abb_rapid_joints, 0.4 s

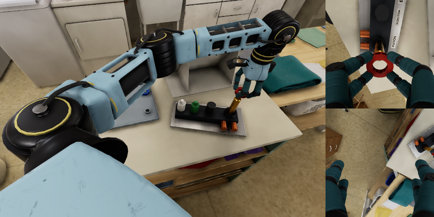R joints 138 7 -138 36 -33 110 108, 541 -180 488, 0 0 -100, 0 100 0, 112, tips 19 -66 131, 19 66 131, -19 66 131, -19 -66 131. L joints 83 22 -74 64 -102 98 82, 588 142 190, 1 0 -100, 75 67 1, 21, tips 19 19 130, 19 -19 130, -19 -19 130, -19 20 130. Torso joints 784. Base. Head 46 52. Camera 107 54 597, 42 44 -79, 72 -69 0
T_ROB_R: MoveAbsJ [138.3,6.8,-138.5,35.6,-32.7,110.2,107.8], vmax, fine, tool0;
T_ROB_R: g_MoveTo 111.7;
T_ROB_R: Set_thumb [18.6,-65.8,131.2];
T_ROB_R: Set_index [18.6,65.7,131.2];
T_ROB_R: Set_middle [-18.6,65.7,131.2];
T_ROB_R: Set_ring [-18.6,-65.7,131.2];
T_ROB_L: MoveAbsJ [83.5,22.4,-74.4,64.2,-101.7,98.3,81.8], vmax, fine, tool0;
T_ROB_L: g_MoveTo 21.0;
T_ROB_L: Set_thumb [19.0,18.7,130.2];
T_ROB_L: Set_index [18.6,-18.5,129.9];
T_ROB_L: Set_middle [-18.6,-19.1,129.9];
T_ROB_L: Set_ring [-18.6,19.6,129.9];
Set_torso [784.3];
Set_base [0.0,0.0,0.0];
Set_head [46.2,52.0];

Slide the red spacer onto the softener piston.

T_ROB_L: MoveAbsJ [80.1,24.1,-75.3,66.6,-103.2,93.9,82.4], vmax, fine, tool0;
T_ROB_L: g_MoveTo 5.6;
T_ROB_L: Set_thumb [18.2,10.3,127.7];
T_ROB_L: Set_index [20.6,-4.5,124.9];
T_ROB_L: Set_middle [-16.6,-4.1,123.9];
T_ROB_L: Set_ring [-16.6,4.6,123.9];
Set_base [0.1,-0.1,0.0];
Set_head [46.1,52.0];
